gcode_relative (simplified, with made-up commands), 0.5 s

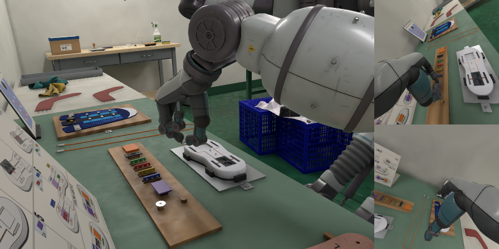R 655 -171 438, 0 0 -100, 100 0 0, 119, tips 21 -14 152, 30 130 154, 6 130 155. L 674 208 115, 1 -1 -100, -57 82 -2, 3, tips 24 -42 133, 27 -74 136, 9 -56 81. Camera 795 776 351, -21 -92 -32, -97 24 -7

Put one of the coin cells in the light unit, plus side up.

T2 G91 G1 X-49.1 Y-29.7 Z-20.7 A0.1 B-0.2 C27.5 S0.4
